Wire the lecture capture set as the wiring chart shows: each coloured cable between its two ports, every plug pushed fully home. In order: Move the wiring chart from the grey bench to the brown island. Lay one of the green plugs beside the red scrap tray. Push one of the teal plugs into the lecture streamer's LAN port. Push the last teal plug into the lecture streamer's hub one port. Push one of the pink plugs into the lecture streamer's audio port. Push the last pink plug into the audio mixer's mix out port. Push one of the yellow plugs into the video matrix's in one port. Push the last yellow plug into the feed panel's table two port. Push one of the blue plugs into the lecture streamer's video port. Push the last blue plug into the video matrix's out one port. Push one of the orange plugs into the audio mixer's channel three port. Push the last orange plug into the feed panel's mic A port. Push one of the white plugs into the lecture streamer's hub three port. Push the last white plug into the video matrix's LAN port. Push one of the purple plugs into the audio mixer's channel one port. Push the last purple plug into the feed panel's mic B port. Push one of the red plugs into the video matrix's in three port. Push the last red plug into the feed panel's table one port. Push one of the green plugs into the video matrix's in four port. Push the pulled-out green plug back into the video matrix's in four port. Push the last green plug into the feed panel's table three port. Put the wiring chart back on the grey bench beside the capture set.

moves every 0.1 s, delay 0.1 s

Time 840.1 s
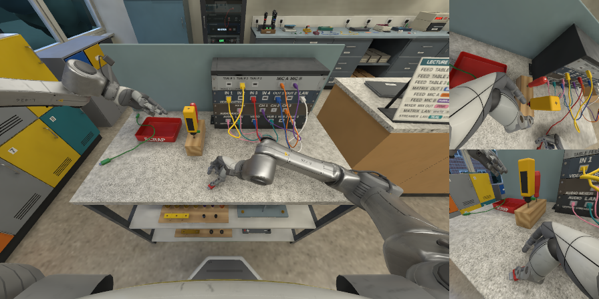C548 R488630332440579485476500597022t514524634i517577635m507547580r489543571e610604300 L442582375584543468499441419017t515473634i516425635m507454580r489457571e365521292 E500548

R499503504
R500503508
R500503510
R501503510
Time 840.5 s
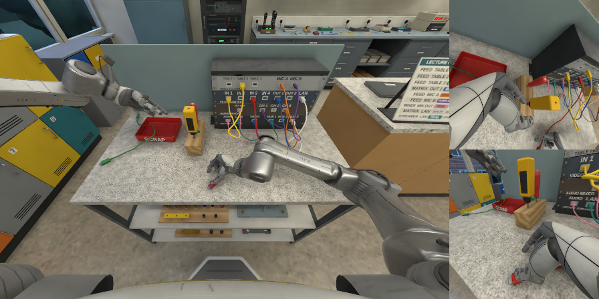C548 R488630334440579484476501597023t514522634i517577635m507547580r489543571e610603302 L442582375584543468499442419017t515473634i516425635m507454580r489457571e365522293 E500548

R501503508t501504500
R502503507
R501503504
R501500500
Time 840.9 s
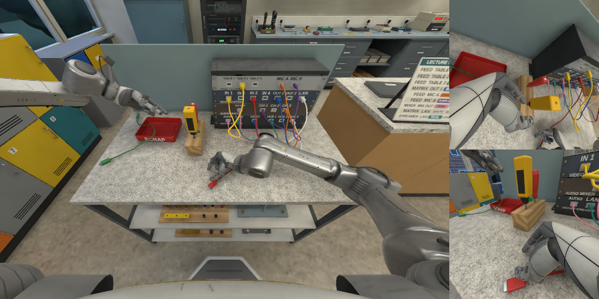C549 R488631337440579485476501597020t515526634i517577635m507547580r489543571e610602302 L442582375584543468499441419017t515473634i516425635m507454580r489457571e365521292 E500548

R505493496t500499500
R509489493501499500500e508496496
R515489492501497501500
R520492494500495501500t500499500
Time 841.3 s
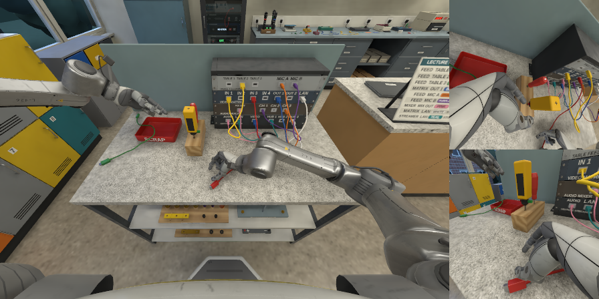C549 R491628335440579485474499597020t514525634i517577635m507547580r489543571e613601301 L442582375584543468499441419017t515473634i516425635m507454580r489457571e365522292 E500548

R522496495499494502500
R522498496499493502500
R521499496499493502500
R519499497499494502500
